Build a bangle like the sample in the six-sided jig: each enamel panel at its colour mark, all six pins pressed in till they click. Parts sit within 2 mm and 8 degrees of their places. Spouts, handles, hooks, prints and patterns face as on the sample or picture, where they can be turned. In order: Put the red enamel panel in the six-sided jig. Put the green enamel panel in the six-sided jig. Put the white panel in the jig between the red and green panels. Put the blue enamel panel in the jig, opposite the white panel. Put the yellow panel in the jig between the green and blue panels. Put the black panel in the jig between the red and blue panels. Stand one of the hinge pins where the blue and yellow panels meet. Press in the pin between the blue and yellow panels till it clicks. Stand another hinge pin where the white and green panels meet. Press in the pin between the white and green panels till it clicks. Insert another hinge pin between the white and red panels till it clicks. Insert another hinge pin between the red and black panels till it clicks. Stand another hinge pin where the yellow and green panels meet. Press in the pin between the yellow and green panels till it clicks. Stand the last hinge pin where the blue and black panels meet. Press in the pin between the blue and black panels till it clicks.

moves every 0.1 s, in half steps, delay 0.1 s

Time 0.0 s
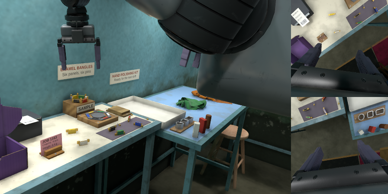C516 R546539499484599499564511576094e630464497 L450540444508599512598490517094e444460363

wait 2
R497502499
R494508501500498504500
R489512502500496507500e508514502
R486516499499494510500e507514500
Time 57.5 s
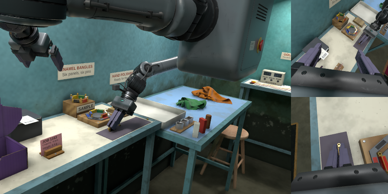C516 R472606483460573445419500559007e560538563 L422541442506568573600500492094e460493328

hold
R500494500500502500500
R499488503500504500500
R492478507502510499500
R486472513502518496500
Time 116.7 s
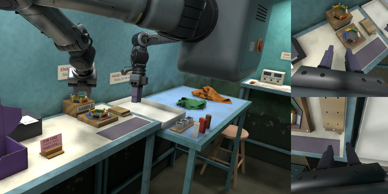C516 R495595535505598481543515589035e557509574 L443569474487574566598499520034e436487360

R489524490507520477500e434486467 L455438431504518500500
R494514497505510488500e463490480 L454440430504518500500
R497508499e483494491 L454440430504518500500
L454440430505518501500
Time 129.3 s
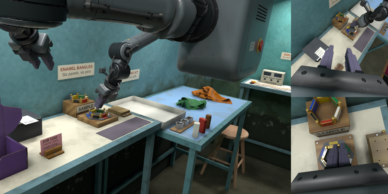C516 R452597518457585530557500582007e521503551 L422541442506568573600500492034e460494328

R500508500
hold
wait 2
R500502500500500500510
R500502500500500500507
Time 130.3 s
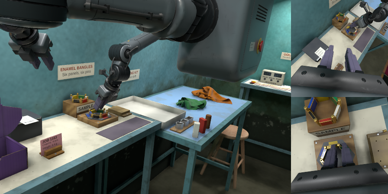C516 R452599518456585530557500582014e521504551 L422541442506568573600500492034e460494328

R497496502
R490490506
R485486511
R484484512
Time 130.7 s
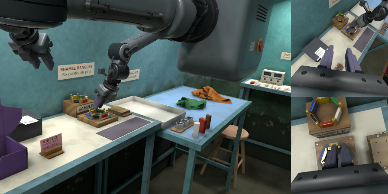C516 R450597519456585530557500582014e521503551 L422541442506568573600500492034e460494328

R487488510
R493494504
hold
hold
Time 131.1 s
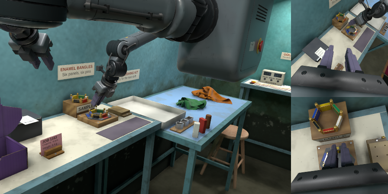C516 R448595521456585530557500582014e521502551 L422541442506568573600500492034e460494328

R500500500500500500486
hold
hold
hold
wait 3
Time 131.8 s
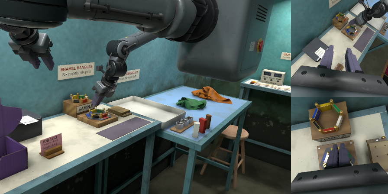C516 R448595521456585530557500582007e521502551 L422541442506568573600500492034e460494328

hold
R501504502
R501508502
R503514501
R504520500
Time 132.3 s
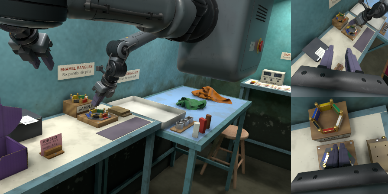C516 R448596521456585530557500582007e521502551 L422541442506568573600500492034e460494328

R504520500
R504520500
R504516500
hold
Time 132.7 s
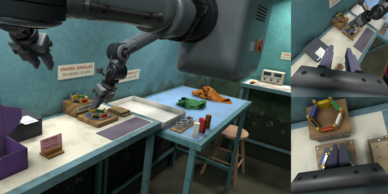C516 R448598521456584530557501582007e521504551 L422541442506568573600500492034e460494328

hold
R503510501
R502504499499500498510
R502502499499500498507
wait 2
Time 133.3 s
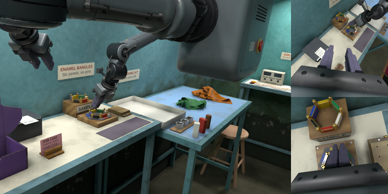C516 R448598521456585530557501582007e521504551 L422541442506568573600500492034e460494328

hold
hold
R498498501
R499494503
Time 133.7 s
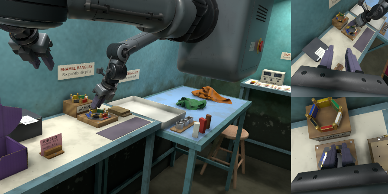C516 R448598521456585530557501582017e521504551 L422541442506568573600500492034e460494328

R501488506499500498521
R508486518497498495500
R517486534495496491500
R529490557492494486500
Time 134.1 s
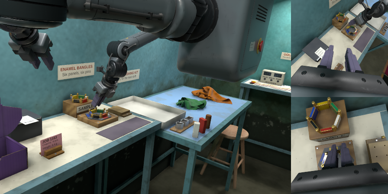C516 R449596523458586529557500582014e522502552 L422541442506568573600500492034e460494328

R538496573490494483500e551478547
R542504584489492481500e554478545
R543514586488492479500
R539518575487494482500
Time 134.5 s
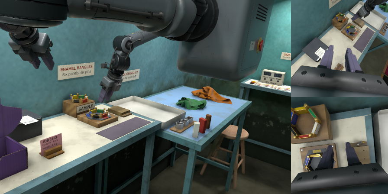C516 R457595538467592521553499585034e533498562 L422541442506568573600500492034e460493328

R529516557490494487500
R518512536495496491500
R511508519497498495500
R504506507
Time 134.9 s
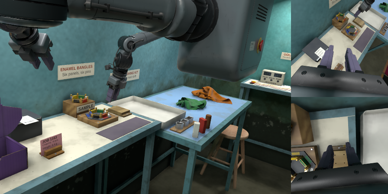C516 R464599551477596513549500587034e540498567 L422541442506568573600500492034e460494328

hold
hold
hold
R498506501500500500497
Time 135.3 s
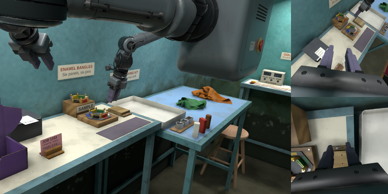C516 R464599552477597512549500587034e541498568 L422541442506568573600500492034e460494328

R497514502500498500500
R497526502502496499500
R497532502502494499500
R497530499
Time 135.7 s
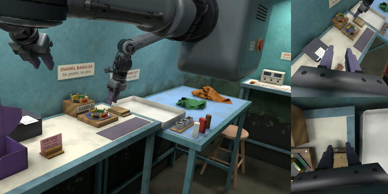C516 R463603552478597512547500588034e540500567 L422541442506568573600500492034e460494328

R498522501501498502500
R498516501
R500508500
R500502500
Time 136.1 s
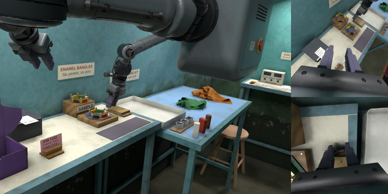C516 R463608552477597512545499589031e539503566 L422541442506568573600500492034e460494328

hold
R500502500500500500495
hold
R501502502500500500495
hold
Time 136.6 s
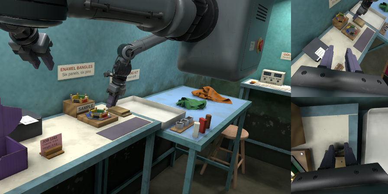C516 R463608552477597512545500589026e539503566 L422541442506568573600500492034e460494328

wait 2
R501500502500500500495
R501496502
R500488500
R503478494
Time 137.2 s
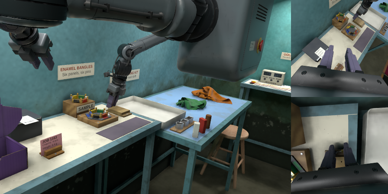C516 R463608552477597512545500589025e539503566 L422541442506568573600500492034e460494328

R510472485
R521470469500498500500
R534470452
R545476434499498498500e509484507
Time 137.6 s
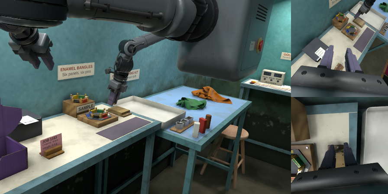C516 R466602548476596512545500589025e541500568 L422541442506568573600500492034e460494328

R554486422499496498500e501486502
R555496419
R554504422500498500500
R553512420500498500500
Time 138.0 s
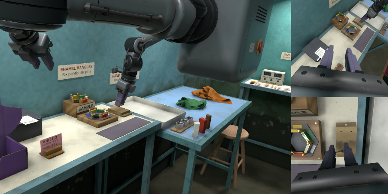C516 R477598533476597511543500590025e542497568 L422541442506568573600500492034e460495328

R554520422499496498500
R547528431
R538532446
R525530464
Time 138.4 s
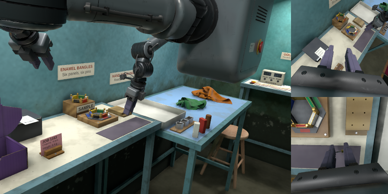C516 R488602516477597511541500591025e538502566 L422541442506568573600500492034e460494328

R514526480500498500500
R505520493
R502512499
R500506500
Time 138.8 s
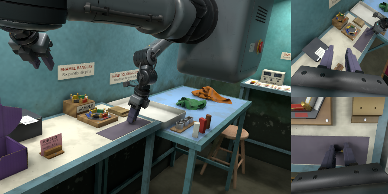C516 R492608510476597510540500592025e535507563 L422541442506568573600500492034e460494328

hold
hold
hold
R500502500
R500504500500500500510
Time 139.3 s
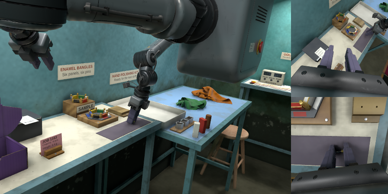C516 R492609510476597510540500592025e536507563 L422541442506568573600500492034e460494328

R500502500500500500509
hold
hold
hold
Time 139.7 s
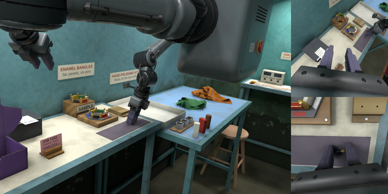C516 R492609510476597510540500592034e536508563 L422541442506568573600500492034e460494328

R500496500500502500500
R500492500498504501500
R500486500490508503500e519488512
R501482502483516503500
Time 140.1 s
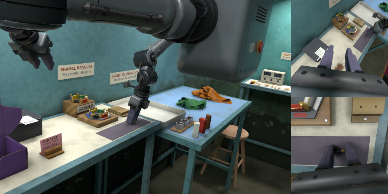C516 R492608510476597509542502591034e536507563 L422541442506568573600500492034e460494328

R502482503472526503500
R504484502461536504500
R506484503457540502500
R505486501455540498500
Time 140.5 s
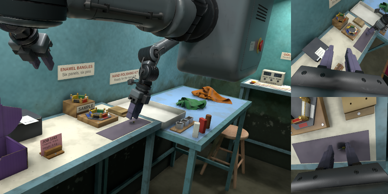C516 R492604511474596492561523576034e548507571 L422541442506568573600500492034e460494328

R502486503453540495500
R502488503452542493500
R504488502451540492500
R505490501451538487500
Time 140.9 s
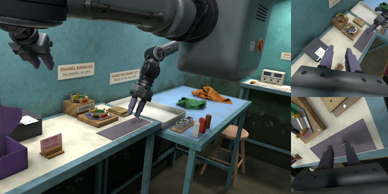C516 R493601511471590467581541541034e566509576 L422541442506568573600500492034e460494328

R505492504452536482500
R504492502451534480500e534506503
R504492502452532477500e528512500
R505494504454530476500e522514499
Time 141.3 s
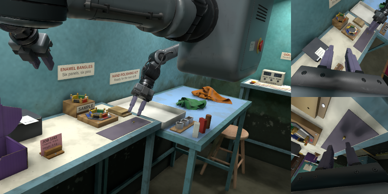C516 R494599512470577444593537502034e576512577 L422541442506568573600500492034e460494328

R504496502453528472500
R504496502453526472500
R503498501462520474500
R504500502472514479500
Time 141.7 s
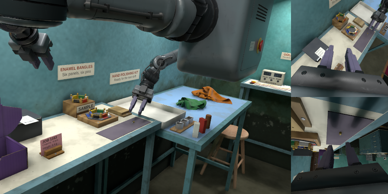C516 R495598513471560426595512473034e580516577 L422541442506568573600500492034e460494328

R501502502481510488500
R500504500490506494500
R500502500496502498500
hold
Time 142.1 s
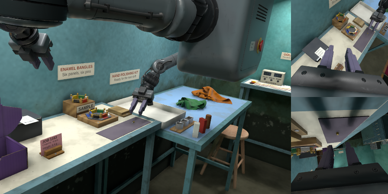C516 R495599513471553420594500466034e581519576 L422541442506568573600500492034e460494328

R500500500
hold
hold
hold
R500494500 L506504506500502500500
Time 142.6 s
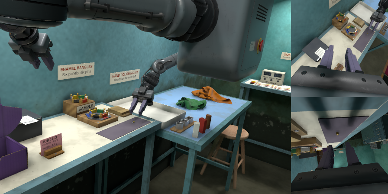C516 R495599513471553420594500466034e581519576 L422541442506568573600500492034e460494328

R500488500 L515510514500504500500
R499480503 L528522528500506500500
R503474505502502499500 L542532540500508500500
R507468512502508496500 L552538549502510499500
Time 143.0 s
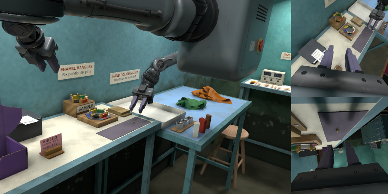C516 R495595513471553421594500466034e581518576 L426544446508568573599500489034e459493329

R509462520504514495500 L558542556502512499500
R511462531506520494500 L563546560502514499500
R514466540508524493500 L566548561502514499500
R519468544508530493500 L565548559502514499500e455488559
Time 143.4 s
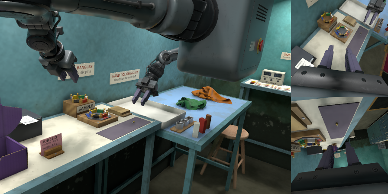C516 R497588519463558427589498454034e590513577 L440554459516567572598499479034e451491336

R521470548508534493500 L562544559502514499500
R522470550508534493500 L558544556502512499500
R521472548506532494500 L560546555502512499500
R518476547505532497500 L562548559502512499500
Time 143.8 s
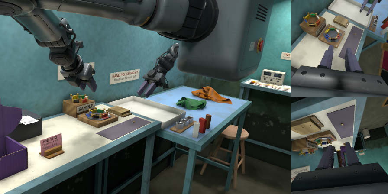C516 R502581529450564442574497433034e605507576 L453564472524566571595499469034e441490350

R518478547505532497500 L563550560502514499500
R519478544505532497500 L562550559503514501500e466524589
R518480543505530497500 L559546558503512501500e474526587
R515484538503526498500 L557546554502512499500e481530586
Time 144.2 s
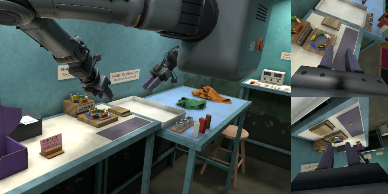C516 R506576539439567458556499417034e618501573 L467575485531565569591499459034e433495369

R511488531503522501500 L558548556503512498500e486534583
R508492521503514501500 L561552557503512498500
R507496512500508500500 L562552559504512500500
L559550558504512500500
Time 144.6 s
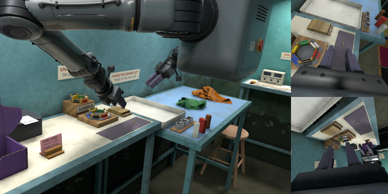C516 R509573545434568468544500410034e625498570 L481586498539563567587499451034e430502388

L555548551502510499500
L546540543502508499500
L536532534503508501500
L522522522
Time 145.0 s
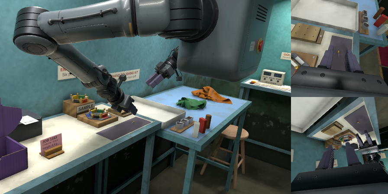C516 R509573546434568469543500410034e625498569 L492596509544562565583500444034e432513404

L511512510500502500500
L502506503
L500502500
hold
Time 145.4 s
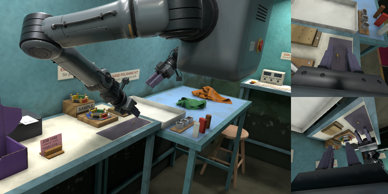C516 R509573546434568468543500410034e625498569 L495599511545562565582500443034e433516409

hold
R497502495500496500500 L500494500
R495506487500492500500 L499486498e497488499
R489514477498486501500 L495474496e493478492
R484522465497478502500 L489466490500498500500e492474486
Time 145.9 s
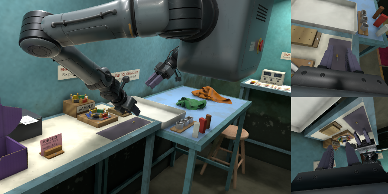C516 R508574544435568466547500412034e624498570 L495597511545562565582500443034e433514409

R481528456495472503500 L476458479500494500500
R480532449495468503500 L464452466498492501500
R478538446495466503500 L448450451496490500500
R477540444494466506500e431532517 L439450443496488500500
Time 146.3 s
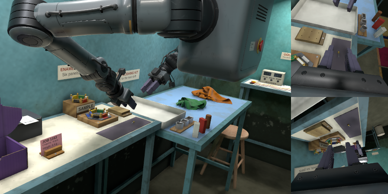C516 R504581534443565449565498424034e614504574 L488587505542562566585500447034e431507401

R477540444492466507500e429532514 L435450436497488502500
R479540448492468507500e429534509 L434450434498488501500
R480542449492470507500e433534504 L433452437497486499500
R482542453492472507500e431534501 L433452437496486500500
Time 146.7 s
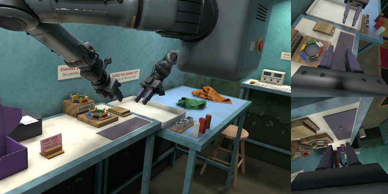C516 R499590522455559433582498443034e599511577 L473576491534564569590499456034e430498381

R483536459492476507500 L433452437497486502500
R486530469494480506500 L432452435498486501500
R492522479498488504500 L434454434498486501500
R497514490498494501500 L433454437498486501500
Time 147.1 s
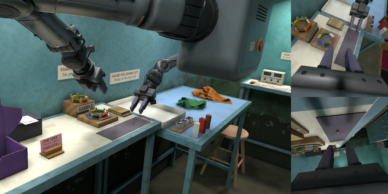C516 R495598514465553423591500458034e586518576 L458565477526566571594499466034e436491360

L433454437497486499500e545488423
L432456435497486499500
L430456436498486501500
L429456435498486501500
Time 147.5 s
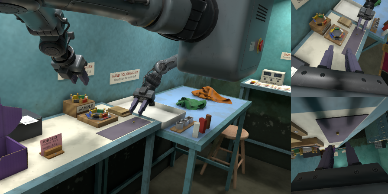C516 R495599513466553422592500460034e583519576 L444555462518567572597499476034e447490342

L431456434498486501500
L433458437498486501500
L440462445498488501500
L450470455498490501500
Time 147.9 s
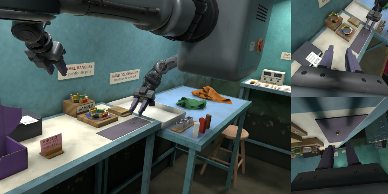C516 R495599513466553422592500460034e583519576 L429545448510568573599500487034e457492331

L466480469
L480488482500496500500
L491494493
hold
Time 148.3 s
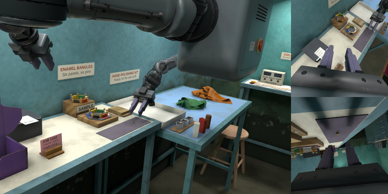C516 R495599513466553422592500460034e583519576 L422541442506568573600500492034e460494328

hold
R498506497501500502481
R498514492
R496526489
R494532485
